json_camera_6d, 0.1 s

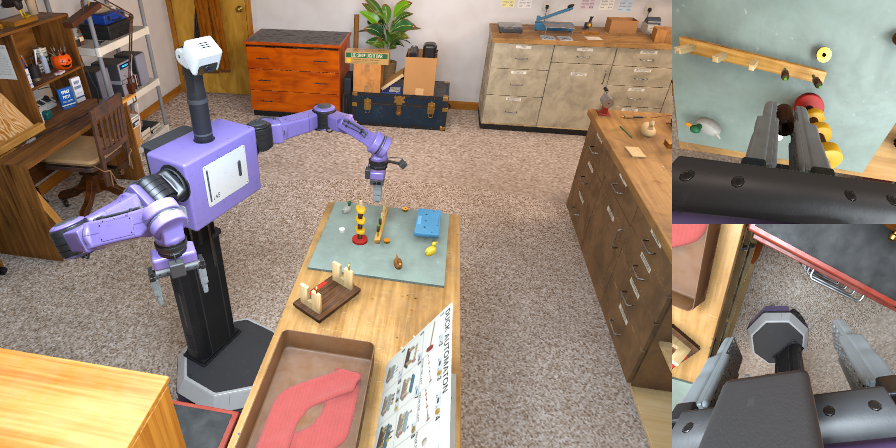R -366 161 1193, 1 83 56, -91 23 -33, 94. L 154 -103 1854, 2 83 56, -18 55 -81, 16. Base. Camera 1130, -1 -83 -56
{"right": {"position": [-0.366, 0.161, 1.193], "rotation": [0.404, 0.508, -0.760, -0.915, 0.234, -0.330], "gripper": 0.094}, "left": {"position": [0.154, -0.103, 1.854], "rotation": [0.984, 0.082, -0.156, -0.175, 0.553, -0.814], "gripper": 0.016}, "base": [0.000, 0.000, 0.000]}

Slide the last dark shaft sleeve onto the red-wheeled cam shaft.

{"right": {"position": [-0.366, 0.161, 1.193], "rotation": [0.404, 0.508, -0.760, -0.915, 0.234, -0.330], "gripper": 0.094}, "left": {"position": [0.117, -0.119, 1.808], "rotation": [0.996, 0.044, -0.077, -0.089, 0.559, -0.824], "gripper": 0.000}, "base": [0.000, 0.000, 0.000]}
